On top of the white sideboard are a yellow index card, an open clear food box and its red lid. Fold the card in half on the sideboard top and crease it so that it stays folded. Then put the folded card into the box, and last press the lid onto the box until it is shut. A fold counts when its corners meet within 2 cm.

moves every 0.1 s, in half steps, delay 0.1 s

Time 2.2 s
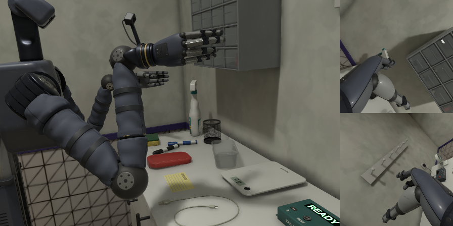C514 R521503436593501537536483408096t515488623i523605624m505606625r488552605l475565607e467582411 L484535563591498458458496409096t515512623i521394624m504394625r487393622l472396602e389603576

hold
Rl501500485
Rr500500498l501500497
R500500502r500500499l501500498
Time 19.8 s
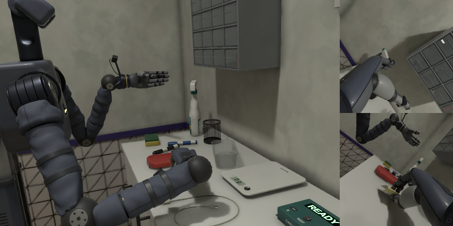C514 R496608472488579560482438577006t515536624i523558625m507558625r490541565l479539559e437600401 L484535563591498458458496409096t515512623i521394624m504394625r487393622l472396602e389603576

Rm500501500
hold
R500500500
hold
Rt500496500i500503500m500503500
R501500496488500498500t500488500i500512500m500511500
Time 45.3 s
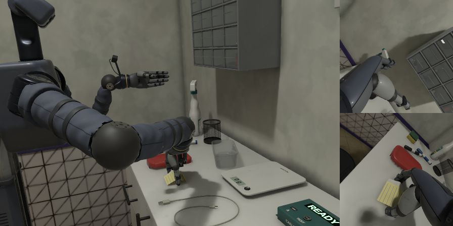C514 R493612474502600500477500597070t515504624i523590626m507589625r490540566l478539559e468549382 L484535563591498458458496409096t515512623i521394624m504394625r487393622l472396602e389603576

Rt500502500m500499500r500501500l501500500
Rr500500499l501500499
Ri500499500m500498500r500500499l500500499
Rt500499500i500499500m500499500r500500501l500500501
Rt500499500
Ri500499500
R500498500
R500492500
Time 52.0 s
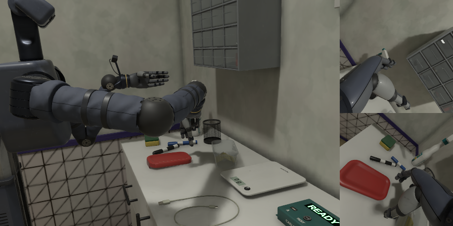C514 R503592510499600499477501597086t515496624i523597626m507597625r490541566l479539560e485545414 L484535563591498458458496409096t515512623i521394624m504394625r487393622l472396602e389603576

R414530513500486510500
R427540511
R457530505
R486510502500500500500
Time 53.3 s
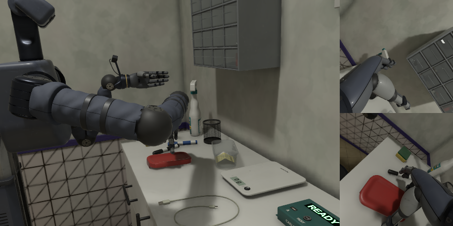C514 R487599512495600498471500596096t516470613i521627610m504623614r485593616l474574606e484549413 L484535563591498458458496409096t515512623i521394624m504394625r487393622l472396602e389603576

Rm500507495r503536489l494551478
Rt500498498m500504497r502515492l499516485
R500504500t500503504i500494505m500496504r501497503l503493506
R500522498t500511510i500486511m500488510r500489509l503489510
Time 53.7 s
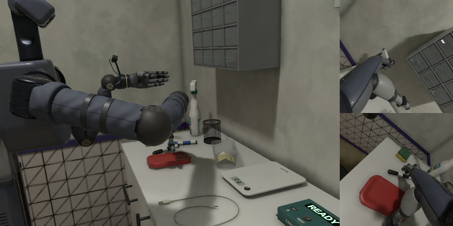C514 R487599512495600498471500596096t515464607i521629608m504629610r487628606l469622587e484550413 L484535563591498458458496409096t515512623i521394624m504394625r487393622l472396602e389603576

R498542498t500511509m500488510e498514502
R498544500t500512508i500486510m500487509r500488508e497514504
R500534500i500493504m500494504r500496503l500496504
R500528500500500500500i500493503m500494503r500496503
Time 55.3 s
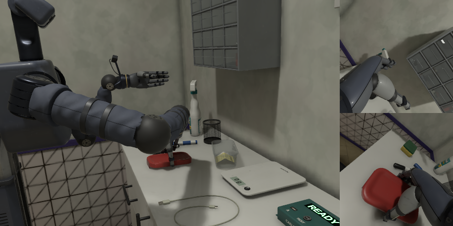C514 R487611512494600498471500596096t515489623i521602625m504601625r487600621l472599605e483555414 L484535563591498458458496409096t515512623i521394624m504394625r487393622l472396602e389603576

Rt500511503i500499501m500499501
Rt500513503i500495502m500497501r500498500
Rt500516504i500490503m500490500
Ri500490503l500497502
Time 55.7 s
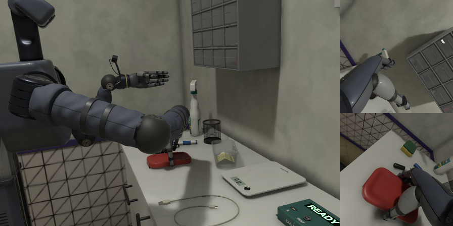C514 R487611512494600498471500596096t515491624i521604625m504602626r487601621l472598605e483555414 L484535563591498458458496409096t515512623i521394624m504394625r487393622l472396602e389603576

Rr501496501
Rt500518503m500492500
R500492498i500491502m500493500
R500470498r500498500
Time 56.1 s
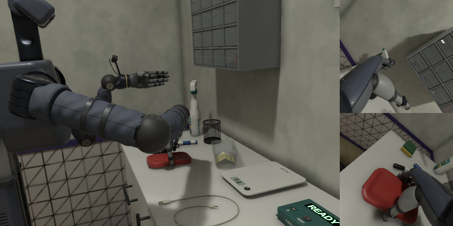C514 R487610512494600498471500596096t516490624i521603625m504600625r488600622l472595607e483554414 L484535563591498458458496409096t515512623i521394624m504394625r487393622l472396602e389603576

R502454500500506500500
R504454501500514500500
R508458499500524500500
R511462498500530500500
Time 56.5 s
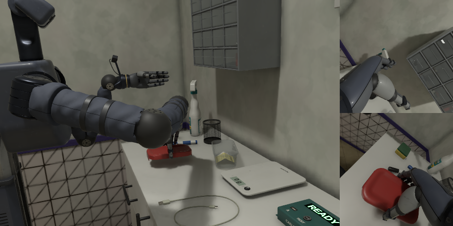C514 R488601512494600499481500598095t516491624i521602625m504600625r487601621l472595607e483550412 L484535563591498458458496409096t515512623i521394624m504394625r487393622l472396602e389603576

R513464498500532500500e503470484
R511466498498534498500
R514468498498534498500t498517503i500493502m500492500r500497501
R518474499500534500500
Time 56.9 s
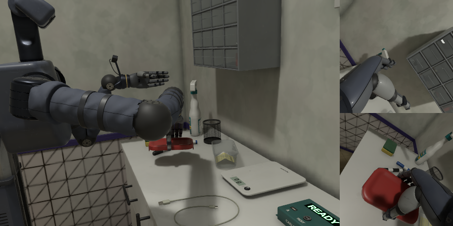C514 R491593512495600499507501600095t516491624i521602625m504600625r487601621l472595607e484544409 L484534563591498458458496409096t515512623i521394624m504394625r487393622l472396602e390603576

R523480498500534500500
R527484497498534500500
R533490496498534498500
R537496496498534498500
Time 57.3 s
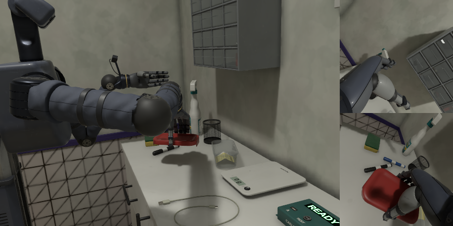C514 R498590511495600500533501594096t515491624i521603625m504600625r487600622l472595607e484541408 L484535563591498458458496409096t515512623i521394624m504394625r487393622l472396602e390603576

R540498495498534500500
R540500495500534500500
R541500495500534498500
R541500497498534498500e504494511
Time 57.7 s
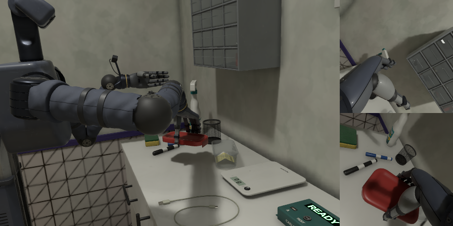C514 R507589510496600501557502582096t515491624i521603625m504600625r487600622l472595607e484541409 L484535563591498458458496409096t515512623i521394624m504394625r487393622l472396602e390603576

R539500497498534498500e505492515
R540500495498534498500
R540500495498532500500
R541500495500534500500
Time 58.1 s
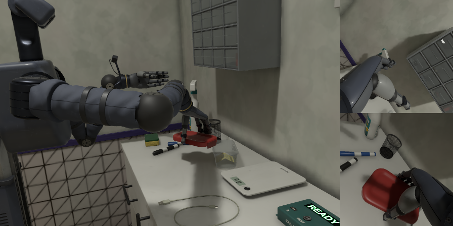C514 R516589509497600501576502565096t515491624i521603625m504600625r487600622l472595607e485541413 L484535563591498458458496409096t515512623i521394624m504394625r487393622l472396602e390603576

R541500495500534498500t500517503i499493502m501492500
R539500497498534498500
R540500495498534498500
R541500495498534498500
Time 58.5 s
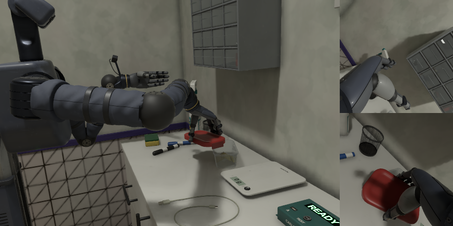C514 R525590509498600501590501543096t515491624i521603625m504600625r487600622l472595607e486541418 L484535563591498458458496409096t515512623i521394624m504394625r487393622l472396602e390603576

R541500495498534498500
R539500497498532498500e507490532
R539502497500532500500
R537502496500534500500
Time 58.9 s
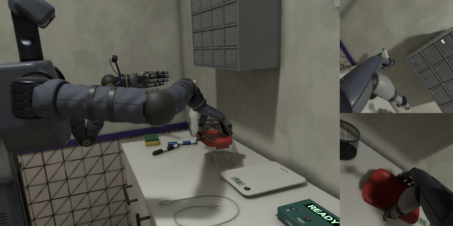C514 R534590508499600501598501518096t515491624i521603625m504600625r487600622l472595607e488540424 L484535563591498458458496409096t515512623i521394624m504394625r487393622l472396602e390603576

R533504496498534498500
R531506495498534498500
R523506496498526498500
R510504500
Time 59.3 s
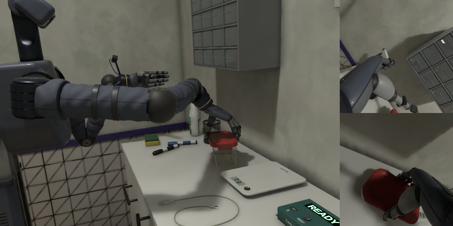C514 R541591507500600500600500494096t515491624i521603625m504600625r487600622l472595607e488541432 L484535563591498458458496409096t515512623i521394624m504394625r487393622l472396602e390603576

R502500500500502500500
hold
hold
R496504509493502493500
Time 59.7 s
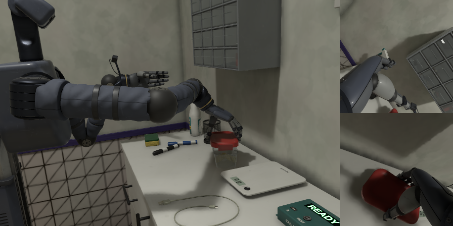C514 R541591507500600500600500493096t515491624i521603625m504600625r487600622l472595607e488541432 L484535563591498458458496409096t515512623i521394624m504394625r487393622l472396602e390603576

R493508515488502486500
R494514511
R497518504
R500518498
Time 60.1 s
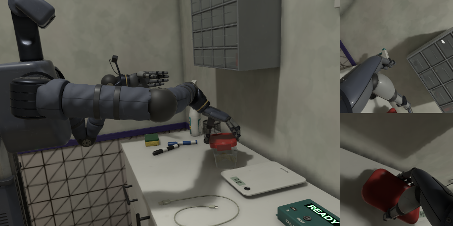C514 R541594509506600495599493492096t515491624i521603625m504600625r487600622l472595607e488542436 L484535563591498458458496409096t515512623i521394624m504394625r487393622l472396602e390603576

R501514496500500500500
R503510494
R508506491
R508504489504500501500
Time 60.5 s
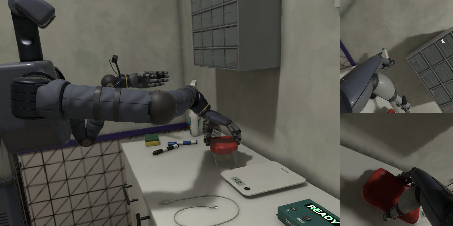C514 R541597508506600495599493492096t515491624i521603625m504600625r487600622l472595607e488543435 L484535563591498458458496409096t515512623i521394624m504394625r487393622l472396602e390603576

R506504491508500503500
R503506494507500505500
R501506494507500505500
R501506496508500503500
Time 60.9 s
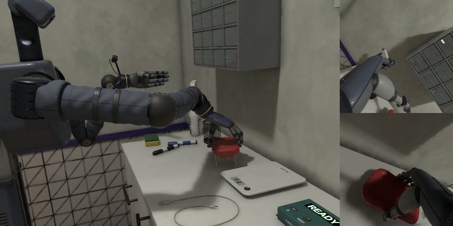C514 R542598506503600500600497492096t515491624i521603625m504600625r487600622l472595607e487545432 L484535563591498458458496409096t515512623i521394624m504394625r487393622l472396602e390603576

R501506496506500501500t500516503i500494501
R500504498
R500504500
hold
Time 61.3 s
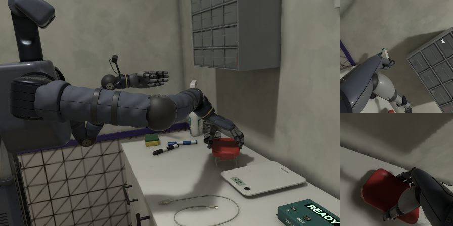C514 R542599506502600503600498492096t515490624i521603625m504599625r487600622l472595607e487546431 L484535563591498458458496409096t515512623i521394624m504394625r487393622l472396602e390603576

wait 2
Rt500509502i500497501m500497500r500499500
Rt499500500i500501500m499500500r500501500
Rt500499500i500502500m500502500r500502500l500502499
R500500500t500498499i500503499m500503500r500503500l500503499
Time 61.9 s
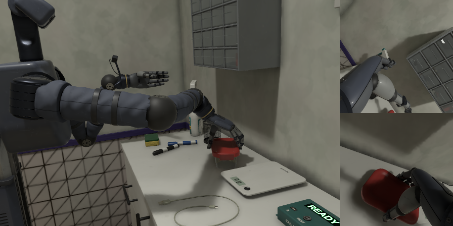C514 R542599506502600503600498492096t515488623i521604625m504601625r487601622l472595607e487546431 L484535563591498458458496409096t515512623i521394624m504394625r487393622l472396602e390603576

Rt500498499i500504498m501504500r500504500l500503499
Rt500495498i500507497m500508499r500507498l500506497
Rt500497498i500503498m500507498r500507498l500509495
Rt500498499l500509494
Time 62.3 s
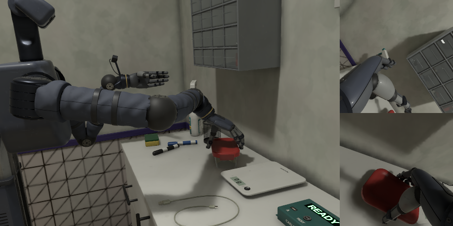C514 R542599506502600503600498492096t515484621i521606624m504608625r487607621l472601604e487546431 L484535563591498458458496409096t515512623i521394624m504394625r487393622l472396602e390603576

Rt500501500i500502499
hold
Rl499504498
Rt502500500
hold
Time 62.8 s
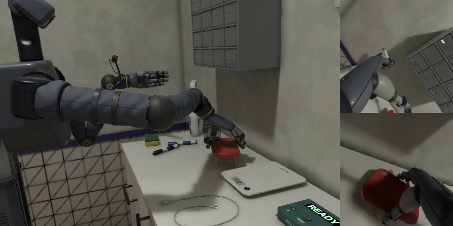C514 R542599506502600503600498492096t515485622i521605624m504610624r487610620l472607601e487546431 L484535563591498458458496409096t515512623i521394624m504394625r487393622l472396602e390603576

Rt501499500l500499500
R500494500t498500500e502490500
R500482500
R498470500500500502500
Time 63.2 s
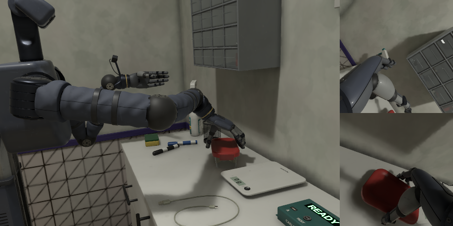C514 R543598506503600503600498492096t516484621i521605624m504610624r487610620l472607600e487544431 L484535563591498458458496409096t515512623i521394624m504394625r487393622l472396602e390603576

R498464500495500505500
R498470500
R498486502498500502500
hold
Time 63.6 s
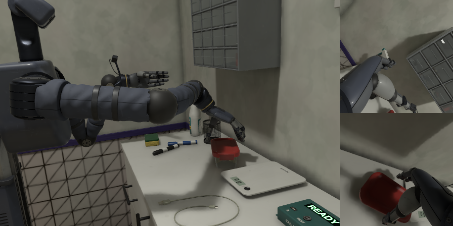C514 R542592506500600500600500492096t515485621i520605624m504610624r487610620l472607600e488541432 L484535563591498458458496409096t515512623i521394624m504394625r487393622l472396602e390603576

hold
hold
Rt500508503i500491501m500492502r500492502l500494504
Rt500512503i500487501m500488502r500488502l500491506
Rr500489501l500492505
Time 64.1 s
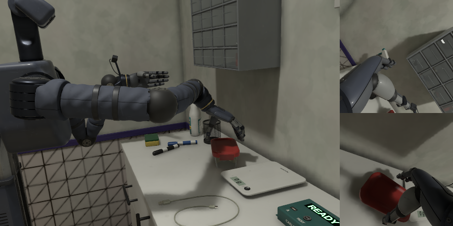C514 R542592506500600500600500492096t515488623i520600626m504606624r487606621l472604602e488541432 L484535563591498458458496409096t515512623i521394624m504394625r487393622l472396602e390603576

Rt500507501i501490500m500488501r500488500
Rt500507500i501496500m500488500r500489500l501494503
Rt500508500i500501500m500495500r500495500l500494502
Rt500506501i500499500m500502500r500496500l500494502
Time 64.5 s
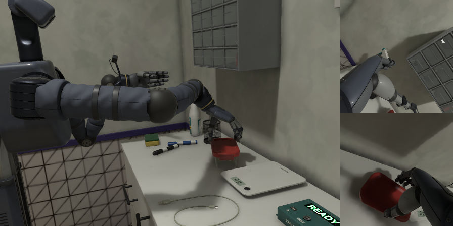C514 R542592506500600500600500492075t515500625i521588626m504590626r487591622l473595607e488541432 L484535563591498458458496409096t515512623i521394624m504394625r487393622l472396602e390603576

Rt500501500m500498500r500498500l500498501
Rt500501500i500500499m500499500l500498501
Rt500506500i500499500m500496499
Rt500513500i500496500m500497499
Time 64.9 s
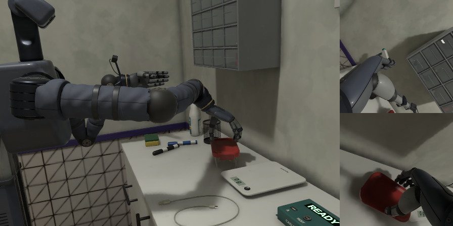C514 R542592506500600500600500492071t515504625i521589625m504590626r487588622l472591609e488541432 L484535563591498458458496409096t515512623i521394624m504394625r487393622l472396602e390603576

Rt500499500i500499500m499500500
Rt500502500i500496500m500498500
Rt500495499i500501500m500499500
R500504500m500499500
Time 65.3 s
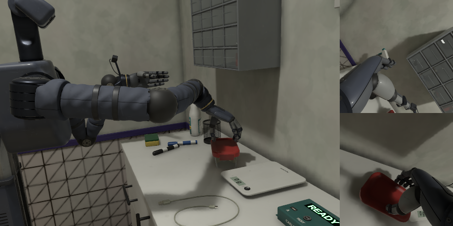C514 R542592506500600500600500492064t515508625i521586625m504588625r487588622l472589609e488541432 L484535563591498458458496409096t515512623i521394624m504394625r487393622l472396602e390603576

R500512498
R500516498
R500514498
R500510500
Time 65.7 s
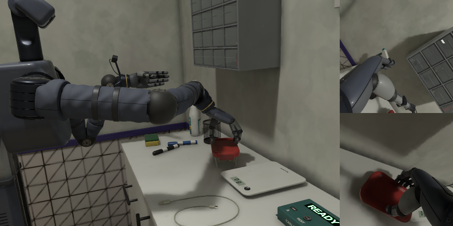C514 R542594506500600500600500492066t515506624i521587625m504588625r487588622l472589609e488542432 L484535563591498458458496409096t515512623i521394624m504394625r487393622l472396602e390603576

hold
hold
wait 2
R500508500
R500514500
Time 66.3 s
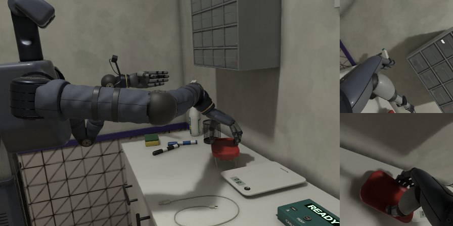C514 R542595506501600500600500492066t515506624i521587625m504587625r487588622l472589609e488543432 L484535563591498458458496409096t515512623i521394624m504394625r487393622l472396602e390603576

R500518500
R500524500i500501500
R500530500498500502500t500500501m501500501
R500536500
